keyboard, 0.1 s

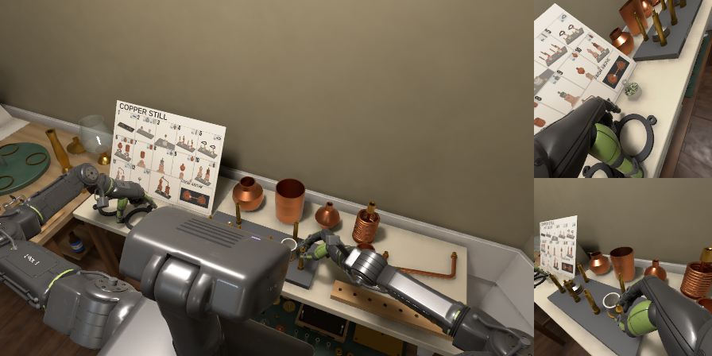R 106 812 606, -70 70 15, 18 -3 98, 6, tips 15 35 124, 21 57 125, 7 56 125, -10 43 56, -22 42 50. L -413 875 803, -1 100 0, -83 -1 -55, 72, tips 15 12 123, 15 -106 124, 6 -44 75, -10 -40 66, -21 -39 60. Base. Camera 909, 0 67 74, 100 -1 0

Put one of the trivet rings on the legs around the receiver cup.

R> x6 L> f2 x1
